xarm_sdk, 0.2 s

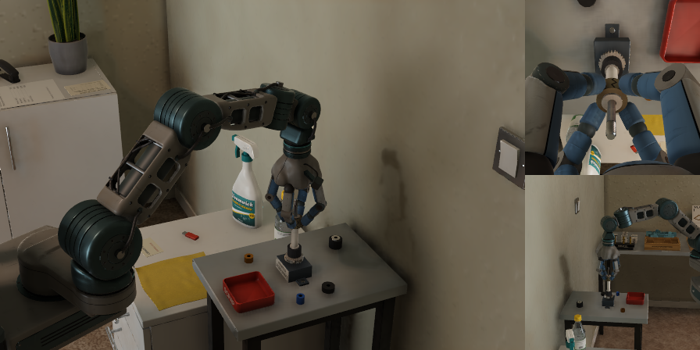R 552 -186 152, 0 0 -100, -41 91 0, 27, tips 0 -23 156, 22 0 157, 0 23 157, -24 0 157. Base. Camera -509 -1151 1028, 62 63 -47, 71 -70 1
arm.set_servo_cartesian([551.7, -185.9, 151.7, -179.9, 0.1, -155.7])
arm.set_gripper_position(144)
arm.move_thumb(0.0, -23.1, 156.5)
arm.move_index(22.3, 0.0, 156.6)
arm.move_middle(0.0, 23.1, 156.9)
arm.move_ring(-24.1, 0.0, 156.6)
base.move(0.0, 0.0, 0.0)

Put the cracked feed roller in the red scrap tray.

arm.set_servo_cartesian([551.6, -186.0, 152.1, -179.9, 0.1, -155.8])
arm.set_gripper_position(65)
arm.move_thumb(0.0, -17.8, 154.2)
arm.move_index(14.3, 0.0, 153.6)
arm.move_middle(0.0, 14.3, 153.1)
arm.move_ring(-15.1, 0.0, 153.6)
base.move(0.1, 0.0, 0.0)
